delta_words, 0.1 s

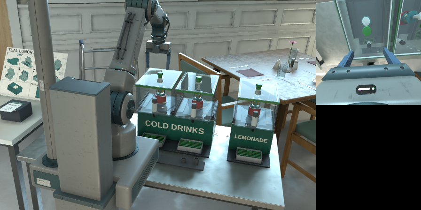R 15 513 1564, 0 100 1, 97 0 -26, 90. Base. Camera 1620, 1 42 91, 100 -3 0

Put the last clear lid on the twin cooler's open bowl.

R left 9 up 9 near 34 tipaway 0 open 1 B500500500
